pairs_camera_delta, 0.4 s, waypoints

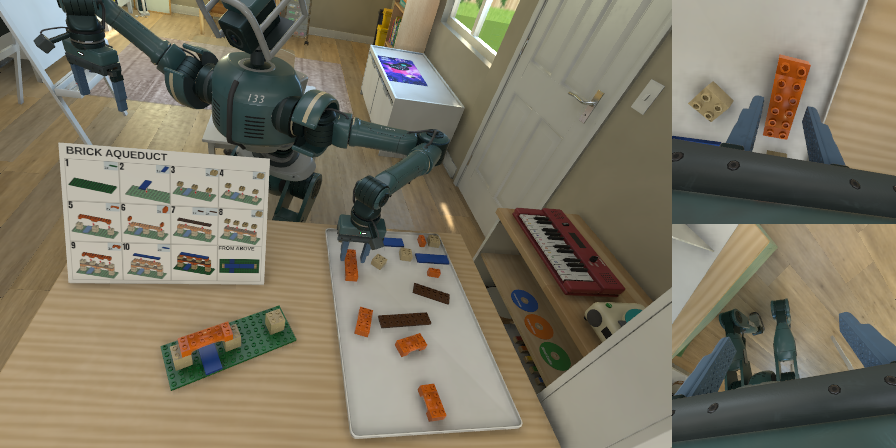R -560 -304 879, -17 73 66, -89 -40 22, 110. L 44 84 946, -17 74 66, -98 -10 -15, 42. Base. Camera 1526, 17 -73 -66

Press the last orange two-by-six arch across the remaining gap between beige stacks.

R: position x=+0 y=+0 z=+0 | L: position x=-5 y=+18 z=+18 rotation rx=+0.1 ry=+0.1 rz=+0.0 grip=-40 | base forward=+0 left=+0 turn_left=+0.0
